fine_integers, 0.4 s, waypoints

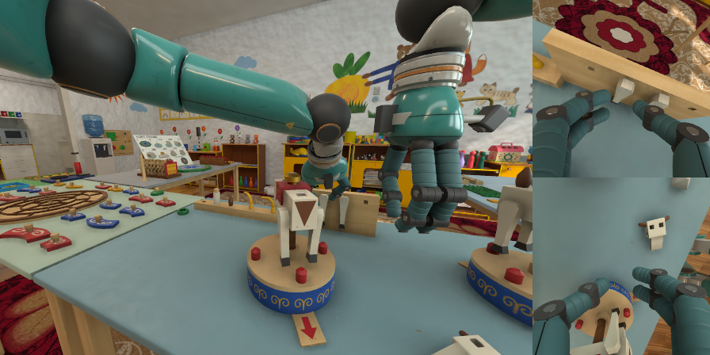R 440 -141 153, 0 0 -100, -100 -1 0, 25, tips 0 -22 145, 12 20 147, -12 21 146. L 654 -81 103, 66 -15 -74, 0 -98 20, 24, tips 0 21 145, 12 -20 147, -12 -20 146. Base. Head 6 12. Camera 192 10 249, 97 11 -21, 11 -99 0
44016,-14100,15294,22291,-22125,3,2493,0,-2152,14531,1152,2046,14669,-1151,2057,14647,65384,-8150,10317,27613,1032,10345,2450,0,2136,14529,1151,-2001,14668,-1151,-2047,14615,0,0,0,1106,2092

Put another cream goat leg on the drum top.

44021,-14108,15276,22287,-22128,-3,2538,0,-2260,14539,1151,2081,14665,-1151,2012,14647,66016,-8336,9674,27630,1149,10368,2439,0,2040,14527,1151,-1895,14670,-1151,-1881,14593,18,-6,-3,1103,2091
